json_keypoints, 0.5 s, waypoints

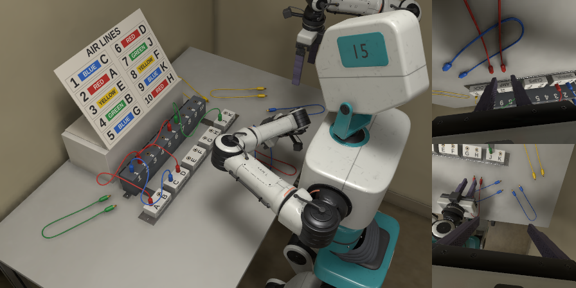R 306 -316 304, 0 0 -100, 0 -100 0, 128. L 415 -129 64, 67 1 -74, -2 100 0, 36. Base. Camera -19 857 1173, 34 -60 -72, -87 -50 1
{"right": {"points": [306.3, -316.5, 423.8, 306.5, -242.5, 303.9, 306.3, -390.5, 303.8]}, "left": {"points": [334.3, -130.5, 153.1, 414.4, -101.1, 64.2, 415.3, -157.5, 64.2]}, "base": [0.0, 0.0, 0.000]}

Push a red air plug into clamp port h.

{"left": {"points": [345.7, -130.6, 111.8, 425.6, -104.7, 22.9, 426.8, -152.2, 22.9]}}
